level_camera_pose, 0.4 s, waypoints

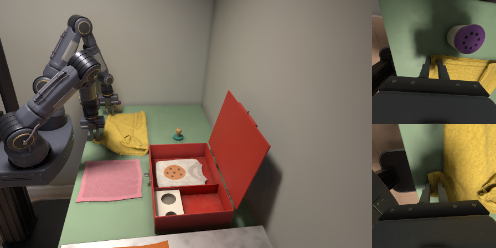R -410 799 1149, 6 100 0, 99 -6 16, 17. L -401 801 1425, 6 100 0, 98 -6 16, 19. Base. Camera 815, 4 51 86, 100 -7 0
R398700537506600500599494516017 L400700606506600500598494516019 B500500500

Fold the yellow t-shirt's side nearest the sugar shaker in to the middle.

R398700537505600501599495516010 L401700606505600501598495517010
